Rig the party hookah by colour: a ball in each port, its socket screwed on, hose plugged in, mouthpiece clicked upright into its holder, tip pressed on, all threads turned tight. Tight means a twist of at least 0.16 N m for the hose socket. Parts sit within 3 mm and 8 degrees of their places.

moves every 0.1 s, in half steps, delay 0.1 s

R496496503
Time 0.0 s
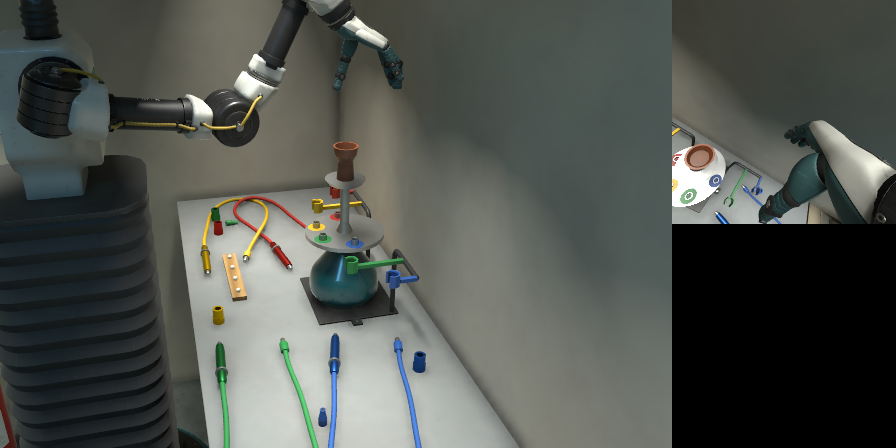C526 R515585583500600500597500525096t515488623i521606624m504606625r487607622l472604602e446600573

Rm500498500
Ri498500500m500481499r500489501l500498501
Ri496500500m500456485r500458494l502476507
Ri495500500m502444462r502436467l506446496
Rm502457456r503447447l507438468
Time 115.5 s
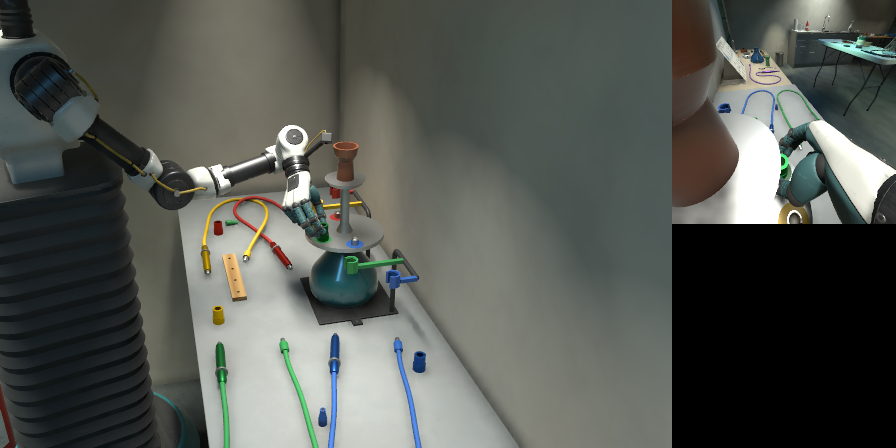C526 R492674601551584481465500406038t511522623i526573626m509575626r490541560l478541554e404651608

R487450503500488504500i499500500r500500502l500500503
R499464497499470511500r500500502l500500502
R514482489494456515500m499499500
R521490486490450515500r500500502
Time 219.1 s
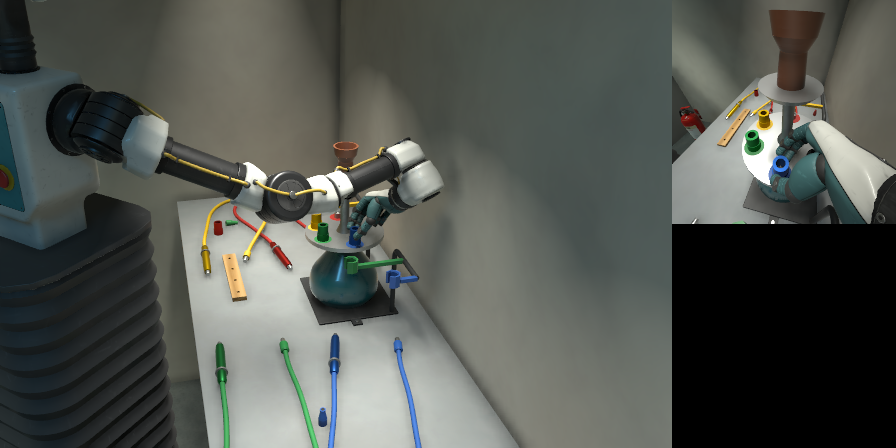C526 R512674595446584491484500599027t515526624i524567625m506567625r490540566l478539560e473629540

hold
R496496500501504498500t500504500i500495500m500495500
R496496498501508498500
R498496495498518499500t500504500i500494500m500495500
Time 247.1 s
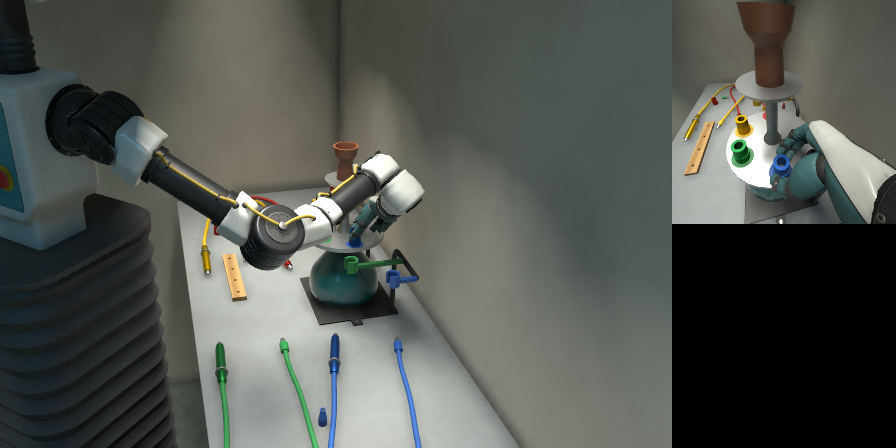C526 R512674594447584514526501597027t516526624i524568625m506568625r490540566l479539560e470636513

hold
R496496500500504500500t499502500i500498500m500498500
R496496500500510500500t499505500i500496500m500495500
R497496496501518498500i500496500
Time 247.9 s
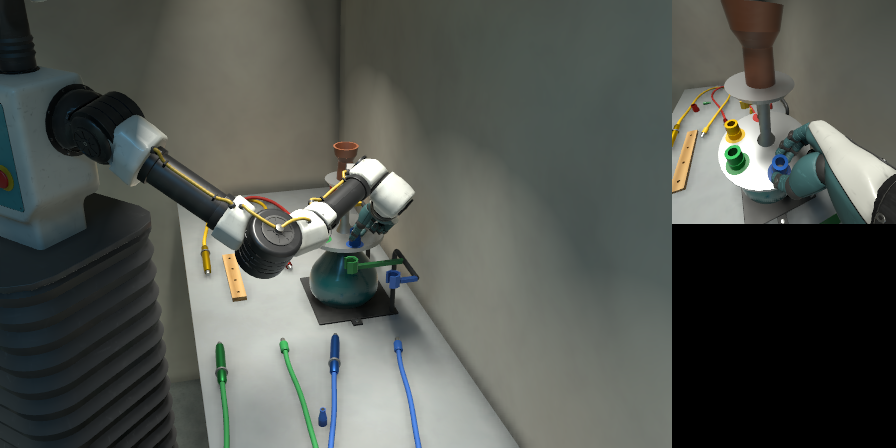C526 R513675594452584524546500589020t515529625i524565626m506564626r490540566l479539560e469634502

R491496495500558500500t503525490i498486495m500488494
R492498498500556500500t504522492m499487494r500500497l501501497
R494498499500556500500t506521492r500500497
R494498499502558501500t508520493m499485494r500500497l501500497
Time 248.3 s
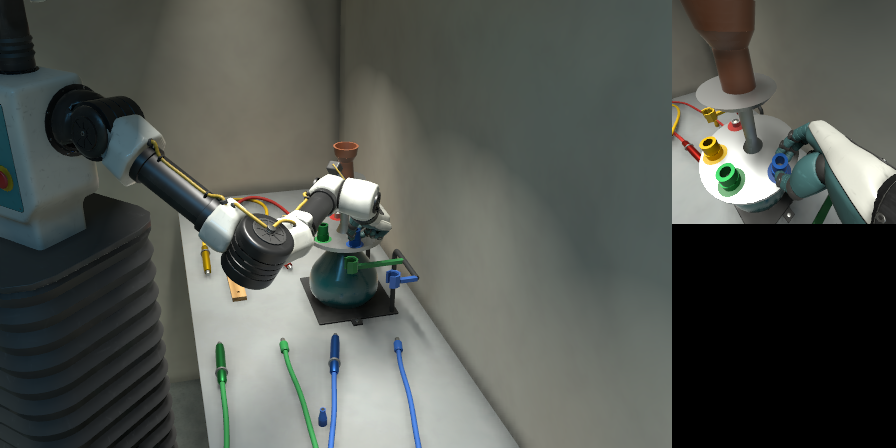C526 R512675593466584542578500563017t511533623i524565625m507565626r490540563l479539557e466630489

R495498497500562500500t509520493r500500497l500500498
R495498497500568500500t510520493m499485493r500500497l500500498
R494498499500574500500
R490498502500580500500t511520493r500501498l500501498
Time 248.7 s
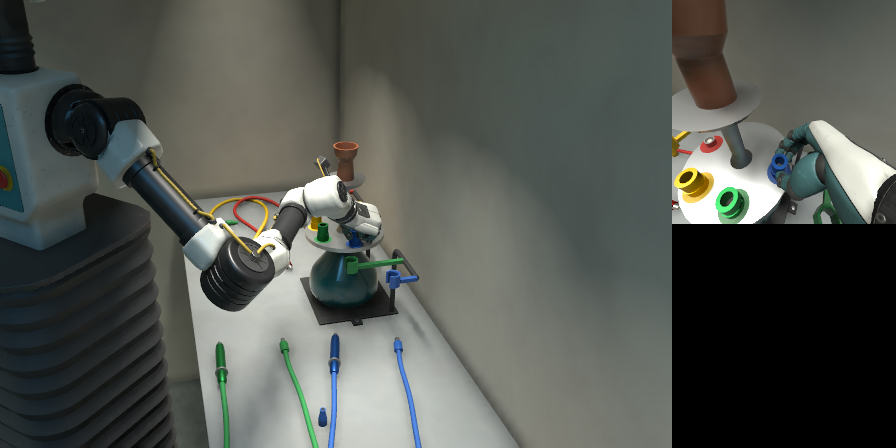C526 R512674593487584553597500524016t510533623i524564625m506564625r491540559l479539554e456642490

R491498504500584500500t512520493i497486496m500490496
R490498511500588500500t511520493i497487496m500494498
R491498513500588500500t512520493m500499500r499501499l500501499
R494496517500580500500t512518494m501500500
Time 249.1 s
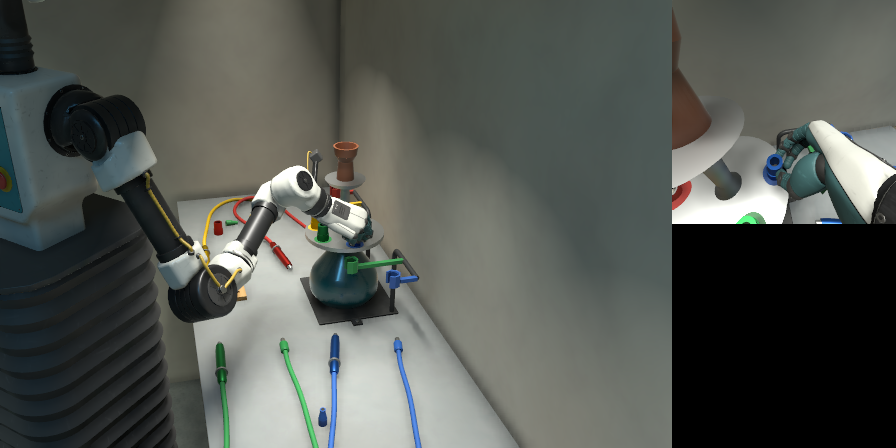C526 R511674591519584551594500465007t511536622i523562625m505553621r491541558l479540552e436664514

R496496516500560500500t507519493i499488496m500497499r499501499
R502496514500532500500i499487496m500496499r500501499l500501499
R505496512500512500500i499486496
R506498510t510516494i498485495m500495499r500502499
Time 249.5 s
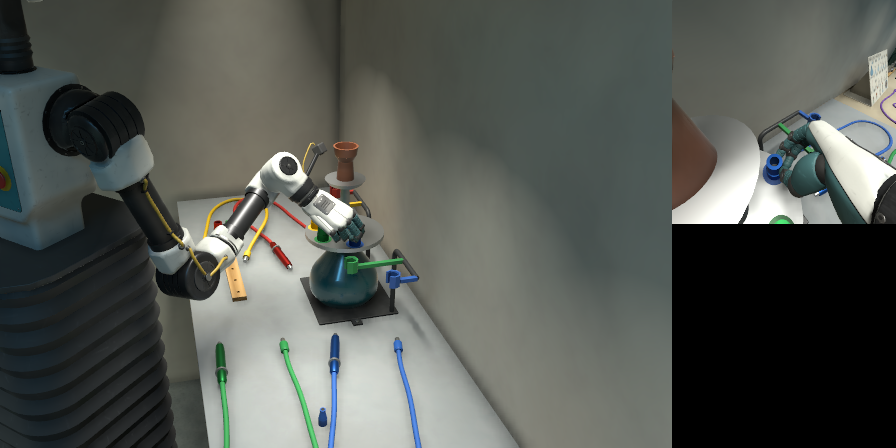C526 R510674592538584538570500429002t508541621i523562625m506554621r490542557l478541551e427667535

Rt510517494
Rt507512496i499491497m500497499r500501500
R505498512500494500500t502503499i500498499m500500499r500499500
R508498511500486500500t500499500i500502500m500502500
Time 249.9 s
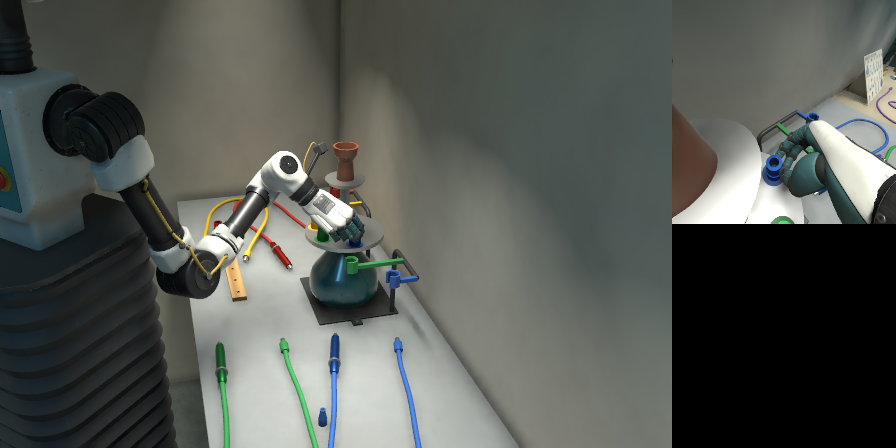C526 R510674592539584537569500428001t508541621i523561625m506553622r490543556l478542551e427667536

R509498509501474498500t500496500i500504500m500504500r500499500
R510498507501458498500t501491501i500507500m500509502r500499501l500499501
R512498506500434500500t505488502i500507500m501514504r500499504l500500503
R512496506500416500500t509486503i500504500m501518506l500499504
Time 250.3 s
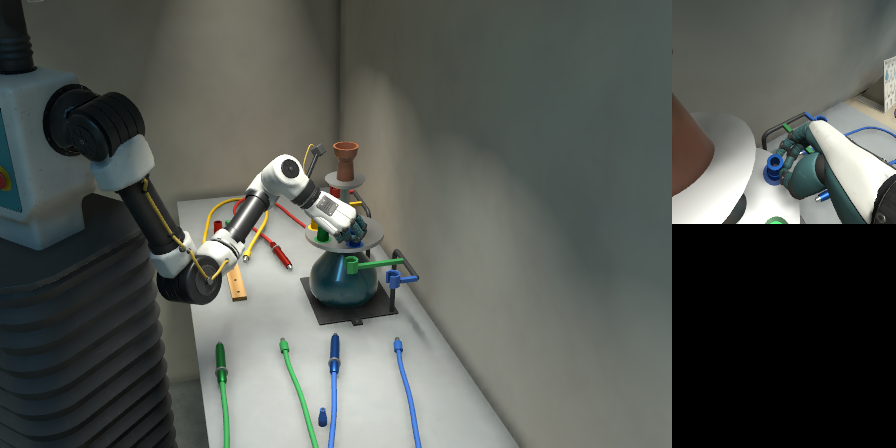C526 R510674592532584543580500440007t507538621i523566625m505553619r490542556l478542551e430667528

R512496506501410498500t509488503i500499500m502522508r500499507l501498506
R512494508502410501500t504496501m502525509r500499505
R507498508499414502500t501501500m501506502r500500504l500500503
R503496506499418502500t499503500m500496499r500500502l500500502
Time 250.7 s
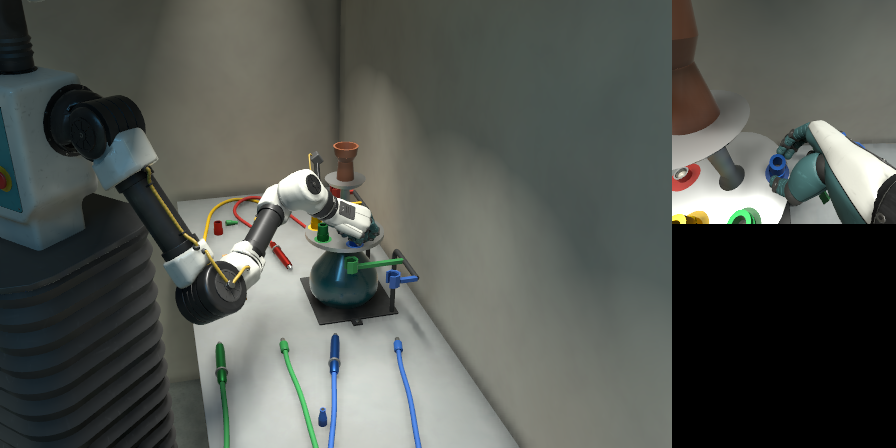C526 R512675593502584554600500497033t516523624i523568625m507574626r490540563l478540557e447654499

R502496505500426500500m499492498r500500502
R503492504502436501500l501499502
R505494503500444500500
R507494504500446500500m500499500
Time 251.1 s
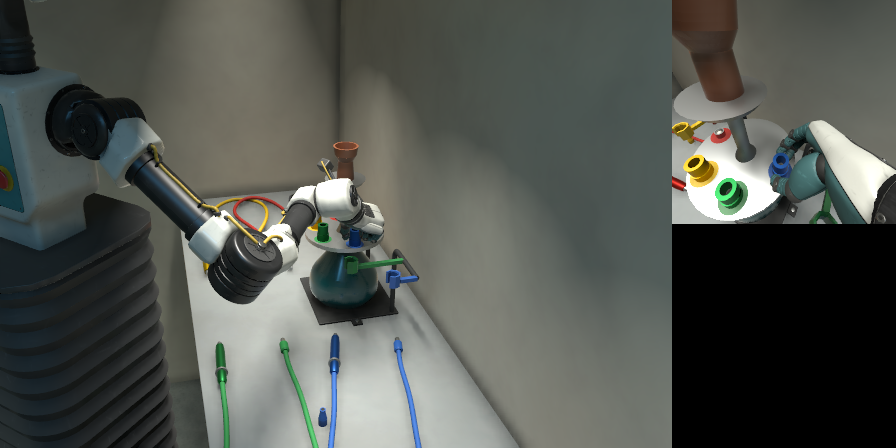C526 R511675593474584547588501548028t515526624i523568625m506569625r490540565l478540559e463633487

R506496505500444500500
R503494506502448501500
R497494505503466499500
hold
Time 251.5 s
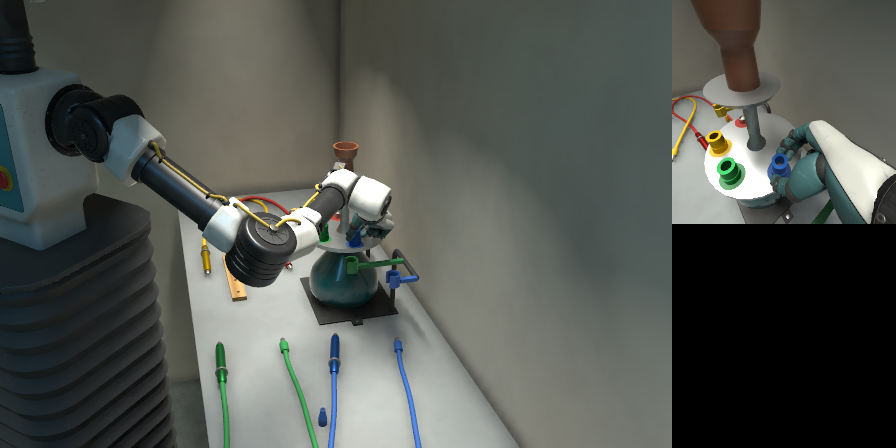C526 R512675593457584534563501578027t515526624i523568625m506568625r490540566l479539560e468631494

hold
hold
R498496499500504500500t500505500i500495500m500495500
R498496499500510500500
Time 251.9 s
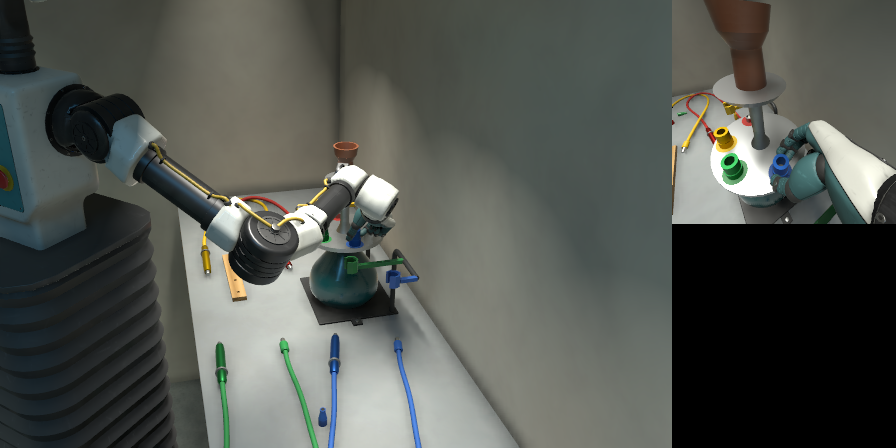C526 R512674594456584532558500581027t515526624i523568625m506568625r490540566l479539560e468631495

R498498499498518499500t500505500i500495500
R496498498498526499500t500505500i500500499m500501500
R495498497500540500500t501513496i499493498m500494498r500500499l500500499
R493498496500550500500t503526490i498487496m499488495r500500497l500500497
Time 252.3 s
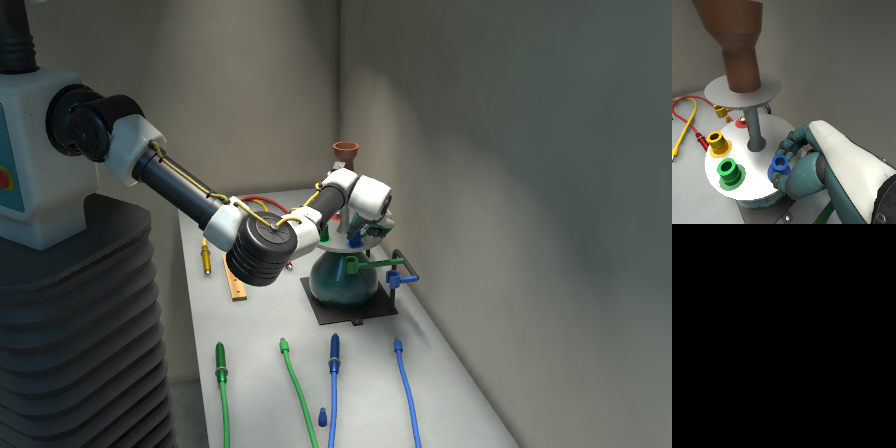C526 R512674593460584537568500573021t515529625i524565626m506565626r490540566l479539560e467630492

R490498497500554500500t505535483i497480493m499482492
R491498500500558500500t506533485r500500497l501500497
R494500499500564500500i497479492m499480490r500500497l501501498
R495500497500568500500m498479490l501501498
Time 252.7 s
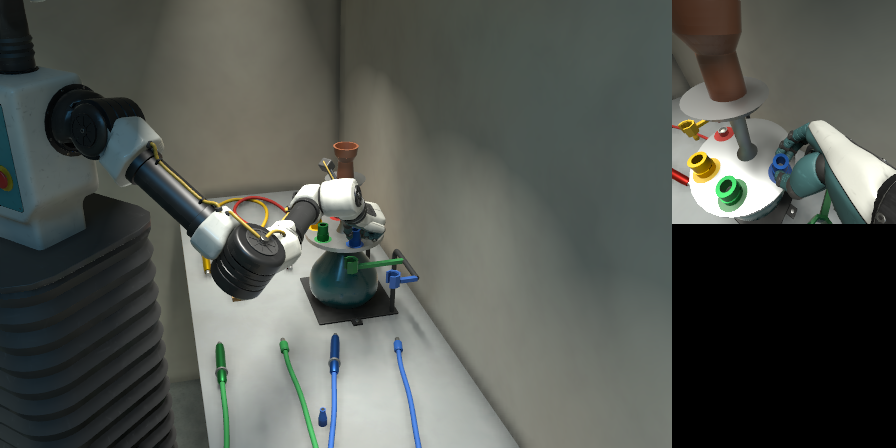C526 R511674593477584549590500543016t511534623i524564626m507566626r490540563l479539557e462634487

R495500497500576500500t512530486r500500497l500500498
R493500501500582500500l500500498
R492500503500590500500t514530486i496479492m500483492r500501497l500500498
R491500509500594500500t514530486m501487494l500501498
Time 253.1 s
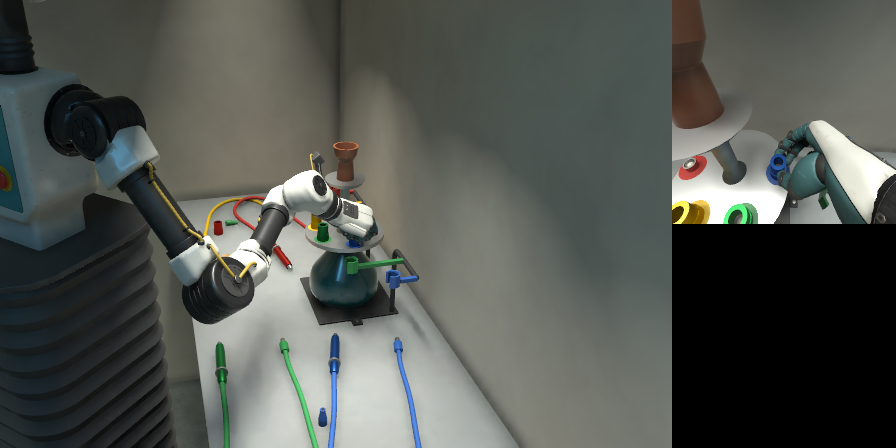C526 R512674592505584554600500491011t509535622i525563625m504560624r490540560l479540554e445656500

R491500513500588500500i495479492m501493497r500501498l500501498
R494498515500574500500t514527488i495480492m501499500r499501498
R500498513500550500500t510528487m500495499l500501499
Rm500494498r499501499l500501499
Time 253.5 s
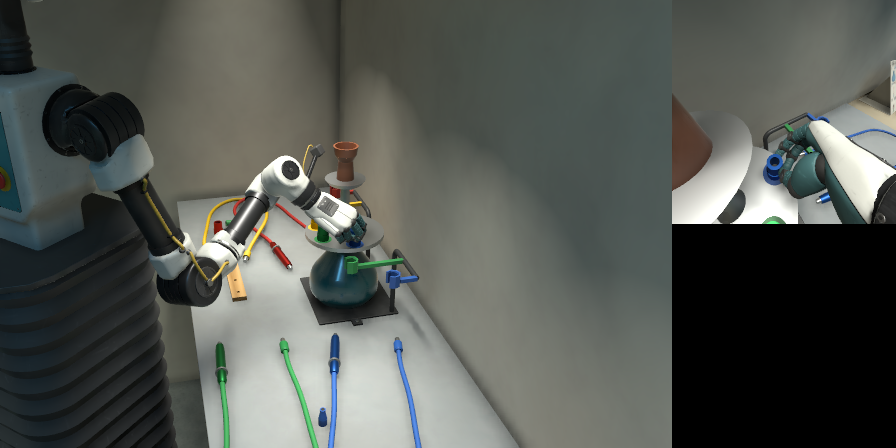C526 R510674592535584542576500435001t509540621i523562625m505551620r490541557l479541552e429667531

Rt510527487i497479492m499493497r500502499
R505498512500500500500t511528487m500492497
hold
Rt510527487i496480492
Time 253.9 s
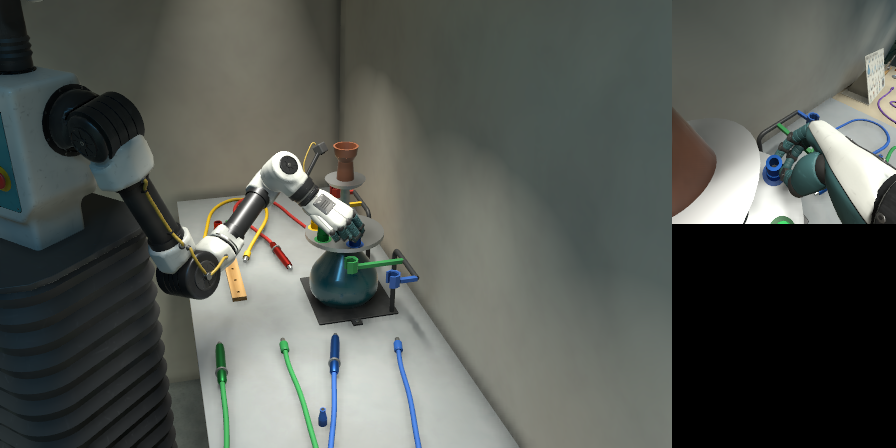C526 R510674592539584538569501428000t508541621i524561626m505551621r490543556l478542551e428667535

R507498513t504514495i498490497m499496498
Rt499500500i500501500m499500500
R507496513t499497500i501503500m499502500
Rt500496499i500505499m500505500
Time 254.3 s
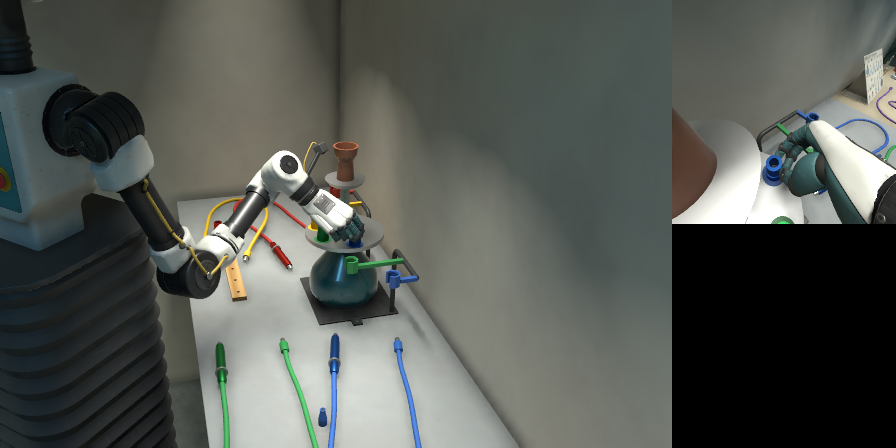C526 R510674592539584538569500428002t507540622i524562626m505551621r490543556l478542551e428667536

Rt503486500i500511499m500515502r500499502l500499502
Rt507477502i500515500m500526504r500497504l500499503
R500482504t510474503i500509500m500529505r500499505l501498506
R488462494497498501500t508484502m501514503r500497505l500499504
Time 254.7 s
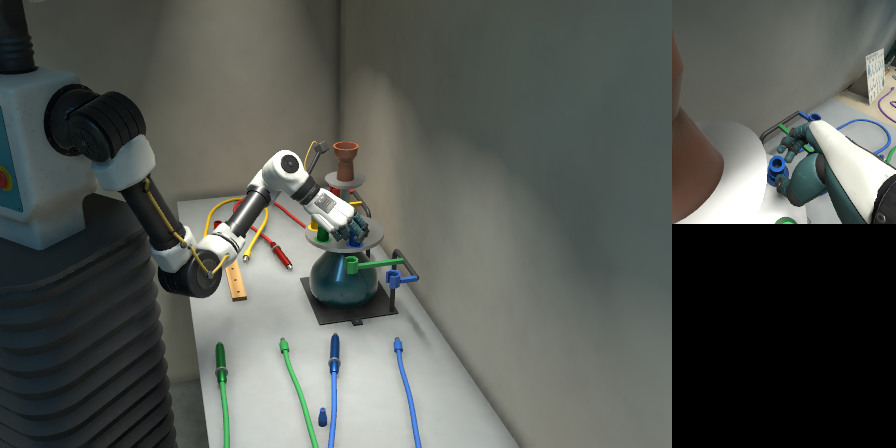C526 R511674593539584538569500428034t511524623i524575625m505570623r490541558l478541553e428667536

R476458476492486503500t503497501m501501501r500499506l500500503
R467476460484470505500t500504500l500500502
R460498455478460507500t499505500
R458508460476456508500r500500502
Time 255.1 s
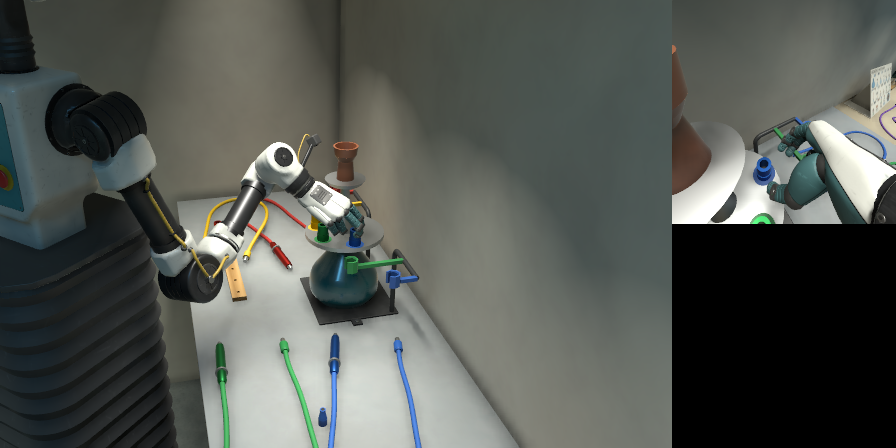C526 R506668587532588536579497439045t516516624i524576625m506576625r490540565l478540557e429667531

R458516472476456508500r500500501l501500501
R460522482477454506500
R463530490477454506500
R464534495478454504500l500499501
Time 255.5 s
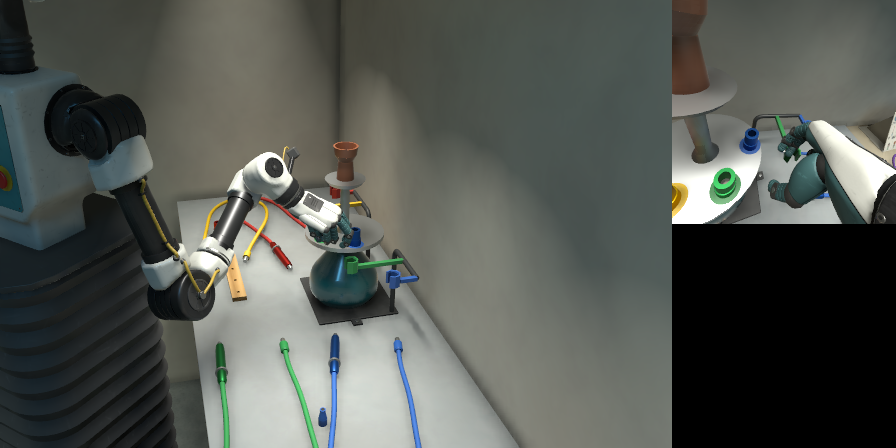C526 R497673581517595528595493468043t515518624i524576625m506576625r490540566l479540558e427668517

R464538500479454505500
R464540500480454503500
R462540499481454502500
R459538497481454502500
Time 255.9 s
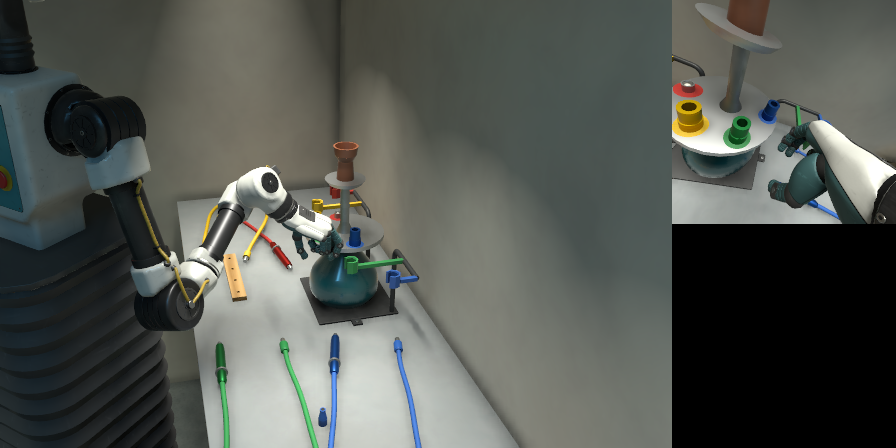C526 R489682580506598517600493503043t515518624i524576625m506576625r490540566l478539559e423668508

R460536495482454500500
R461536493482452500500
R459536492483452498500
R457534491484452496500
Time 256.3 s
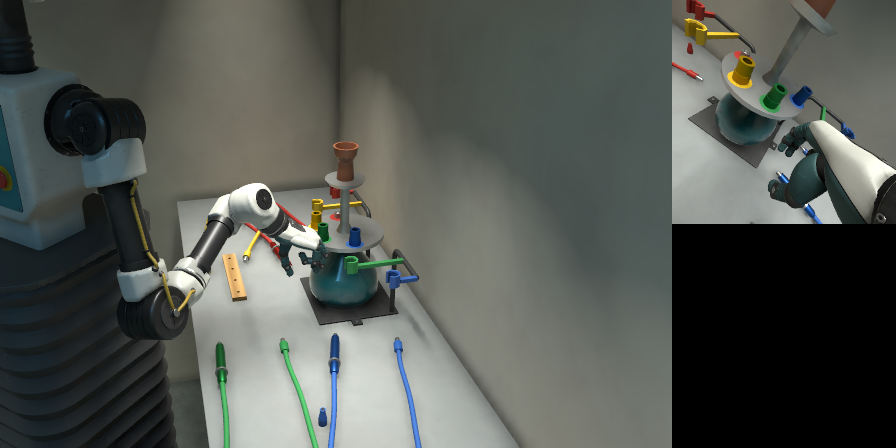C526 R481690578503600505593496537043t515518624i524576625m506576625r490540566l478539559e418667501

R456534489486452497500
R458530490488454496500
R471520492493466496500
R486508497
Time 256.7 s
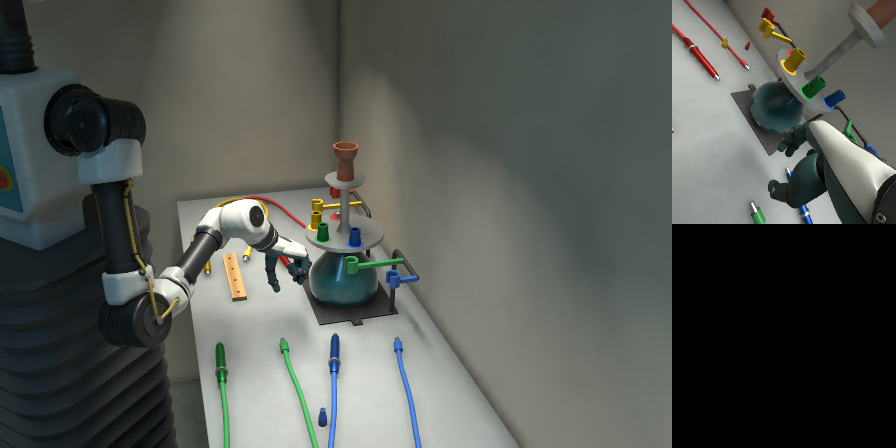C526 R473697575506600496575498566043t515518624i524576625m506576625r490540566l478539559e412666494

hold
hold
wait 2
R500498504
hold
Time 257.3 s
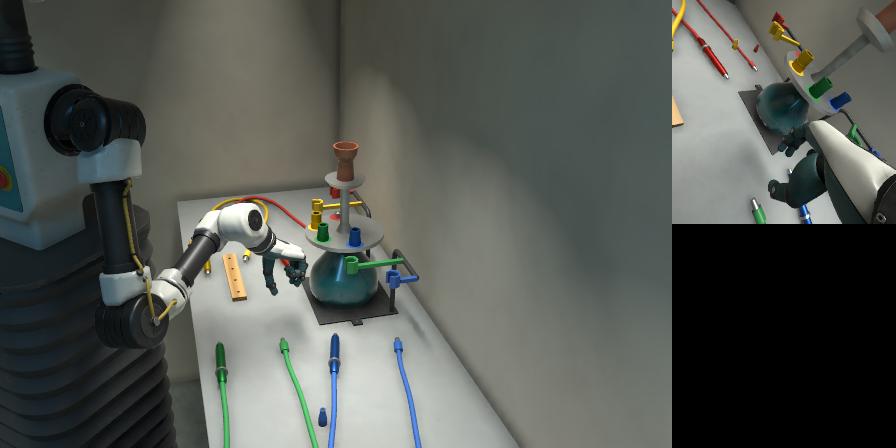C526 R472698574506600496573498568043t515518624i524576625m506576625r490540566l478539559e411665492

hold
hold
B501501504
B504504515
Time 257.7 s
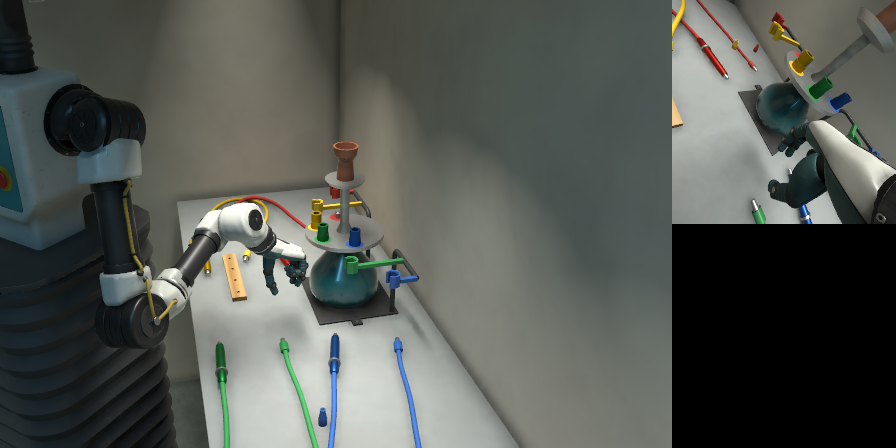C526 R472698575506600496573498568043t515518624i524576625m506576625r490540566l478539559e411666492

B509509529
B513514543
B517519555
B520522565
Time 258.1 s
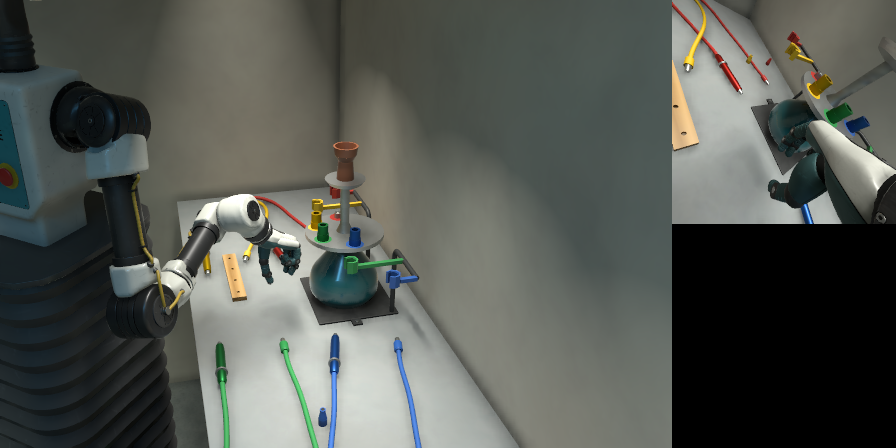C526 R467698591506600497566498575043t515518624i524576625m506576625r490540566l478539559e413666501

B521524571
B522525575
B521525573
B520524570
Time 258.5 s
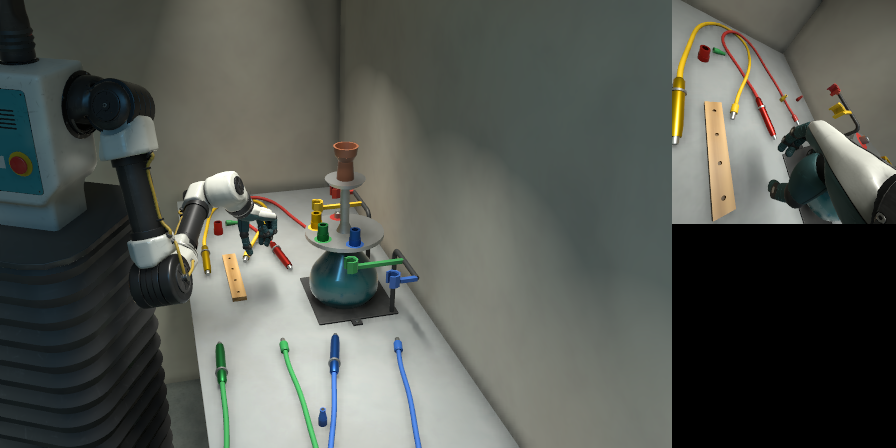C526 R449698625507600498549498587043t515518624i524576625m506576625r490540566l478539559e416666525

B519522565
B517518556
B513514544
B509510530
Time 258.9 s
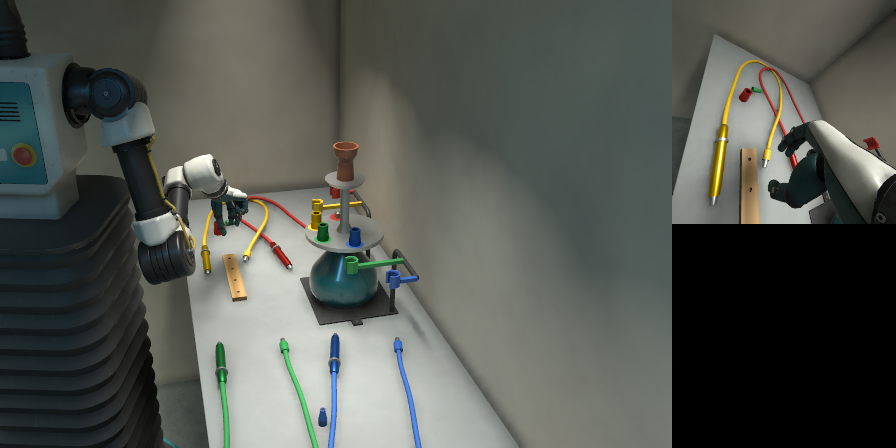C526 R428698651507600499532498595043t515518624i524576625m506576625r490540566l478539559e414666548

R500496496500500500500 B505505516
hold
hold
hold
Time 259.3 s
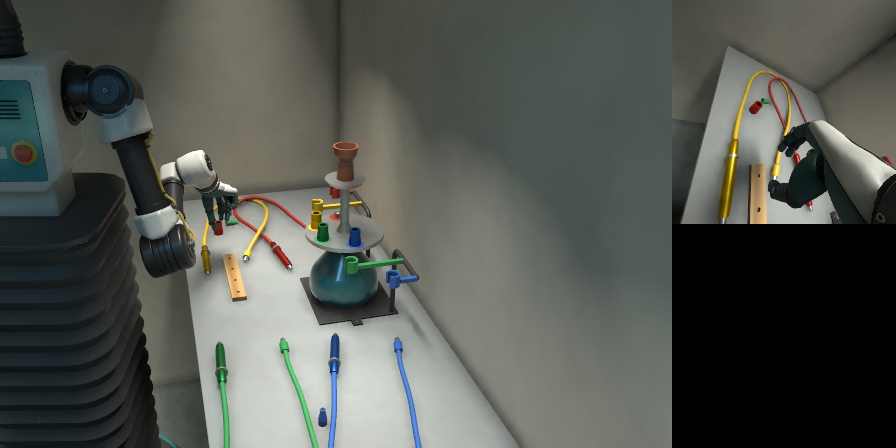C526 R423698656507600499528499596043t515518624i524576625m506576625r490540566l478539559e413665554

hold
hold
hold
hold
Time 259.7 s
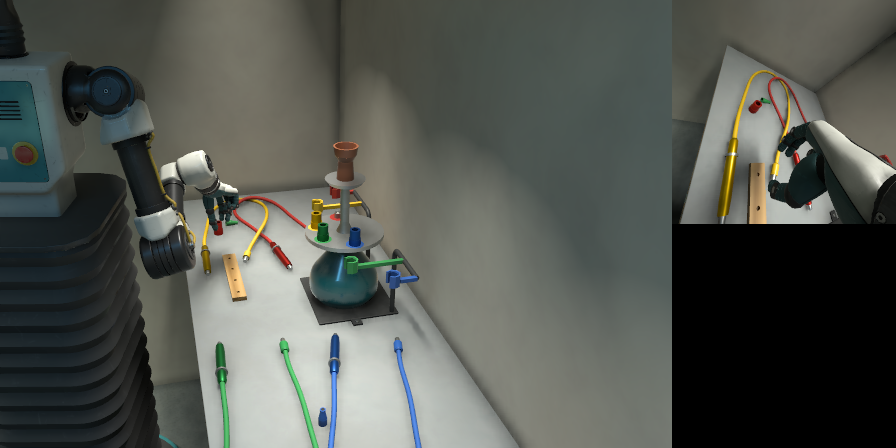C526 R423698656507600499528498596043t515518624i524576625m506576625r490540566l478539559e413666554

hold
R498498504500496500500
R492504516498480495500
R484508530497462487500
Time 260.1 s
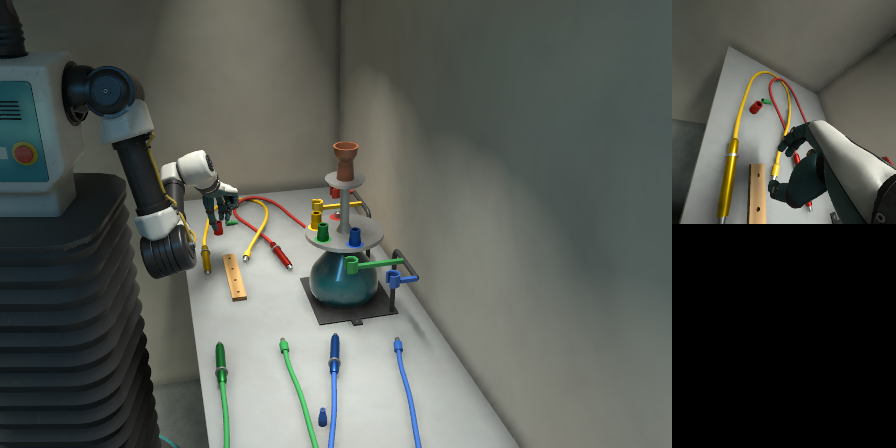C526 R423698656508600500525498597043t515518624i524576625m506576625r490540566l478539559e413665554

R480510539498452483500
R480510544500450482500
R481510546503450481500
R481510549506450480500
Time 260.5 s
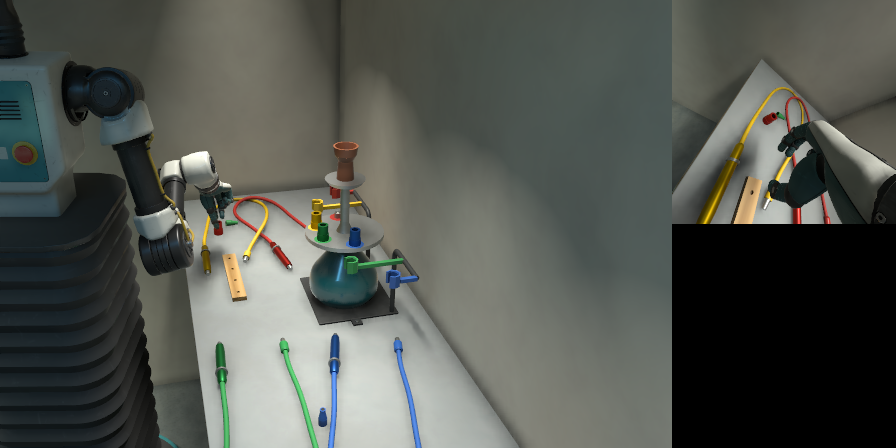C526 R420700665519598503491498600043t515518624i524576625m506576625r490540566l478539559e411668560

R481514549508450480500
R481518549510450480500
R481522551511452479500
R480526553511452479500
